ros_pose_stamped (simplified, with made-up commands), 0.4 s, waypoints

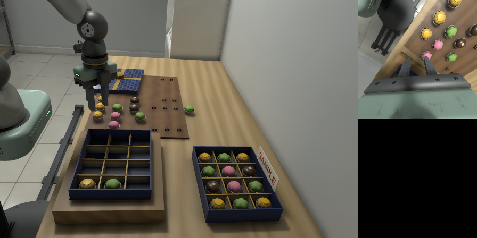R 352 -48 108, 0 0 -100, 70 71 0, 35. Base. Camera 491 -796 528, 12 84 -52, 99 -8 8
pose: {position: {x: 0.3515, y: -0.0483, z: 0.1085}, orientation: {x: 0.381, y: 0.925, z: 0.001, w: 0.001}}
gripper: {position: 0.0354}
base: {forward: 0.0000, left: 0.0000, turn_left: 0.000}

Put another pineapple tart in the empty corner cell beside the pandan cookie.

pose: {position: {x: 0.3346, y: 0.0148, z: 0.0715}, orientation: {x: 0.381, y: 0.925, z: 0.003, w: -0.001}}
base: {forward: 0.0000, left: 0.0001, turn_left: 0.000}
